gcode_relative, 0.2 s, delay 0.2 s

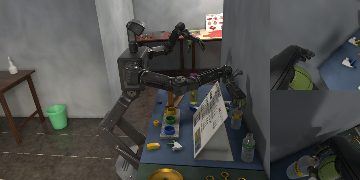R 673 -257 945, 0 0 -100, 56 -83 0, 18, tips 15 31 124, 24 64 126, 5 64 125, -10 40 62, -21 40 56. L 454 289 1143, 11 -3 -99, -97 20 -11, 96, tips 15 12 123, 21 -106 124, 4 -106 125, -13 -107 122, -28 -104 102. Base. Camera 392 -1496 1642, -23 88 -41, 97 20 -11

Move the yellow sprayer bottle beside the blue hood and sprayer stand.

T1 G91 G1 X-0.1 Y0.7 Z24.6 A0.0 B0.0 C0.0 S3.4
T1 M100 (index) 0.5 -0.9 -0.9
T1 M100 (ring) 0.1 0.9 -2.5
T1 M100 (little) 0.1 0.0 -1.4
